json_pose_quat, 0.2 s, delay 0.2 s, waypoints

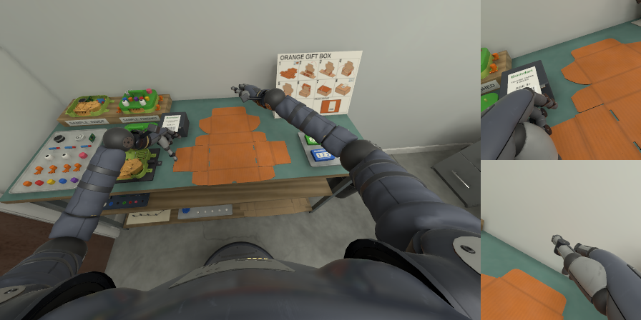R 744 -81 146, 33 36 -87, 91 11 39, 0, tips 64 96 80, 23 80 105, 5 84 111, -13 78 106, -32 68 91. L 566 211 91, -1 -42 -91, -100 2 0, 72, tips 15 12 123, 15 -105 124, 6 -43 74, -10 -40 67, -21 -39 60. Base. Head -6 56. Camera 121 -7 612, 56 -6 -83, -10 -99 0
{"right": {"position": [0.744, -0.081, 0.146], "rotation": [0.014, 0.617, 0.746, 0.251], "gripper": 0.000, "thumb": [0.064, 0.096, 0.080], "index": [0.023, 0.080, 0.105], "middle": [0.005, 0.084, 0.111], "ring": [-0.013, 0.078, 0.106], "little": [-0.032, 0.068, 0.091]}, "left": {"position": [0.566, 0.211, 0.091], "rotation": [0.153, 0.684, -0.697, 0.150], "gripper": 0.072, "thumb": [0.015, 0.012, 0.123], "index": [0.015, -0.105, 0.124], "middle": [0.006, -0.043, 0.074], "ring": [-0.010, -0.040, 0.067], "little": [-0.021, -0.039, 0.060]}, "base": [0.000, 0.000, 0.000], "head": [-0.105, 0.976]}

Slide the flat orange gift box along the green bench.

{"right": {"position": [0.729, -0.023, 0.138], "rotation": [0.013, 0.582, 0.791, 0.188], "middle": [0.004, 0.084, 0.111], "ring": [-0.014, 0.078, 0.106]}, "left": {"position": [0.565, 0.211, 0.090], "rotation": [0.156, 0.683, -0.697, 0.150], "index": [0.015, -0.106, 0.124], "middle": [0.006, -0.044, 0.075], "little": [-0.021, -0.039, 0.059]}, "base": [0.000, 0.000, -0.001], "head": [-0.113, 0.972]}
